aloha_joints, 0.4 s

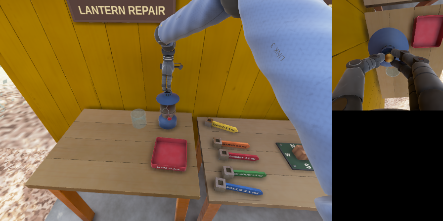R joints 118 -8 -148 61 -43 51 -5, 976 63 313, -1 0 -100, -99 13 1, 14, tips 0 -18 176, 15 18 178, -15 19 177. Torso joints 735. Camera 144 6 802, 77 7 -63, 8 -100 0
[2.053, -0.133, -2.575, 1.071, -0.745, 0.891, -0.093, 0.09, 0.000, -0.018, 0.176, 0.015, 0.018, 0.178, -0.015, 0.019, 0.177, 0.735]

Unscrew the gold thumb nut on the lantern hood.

[2.058, -0.136, -2.579, 1.081, -0.733, 0.884, -0.864, 0.00, 0.000, -0.007, 0.172, 0.015, 0.010, 0.175, -0.015, 0.011, 0.175, 0.735]
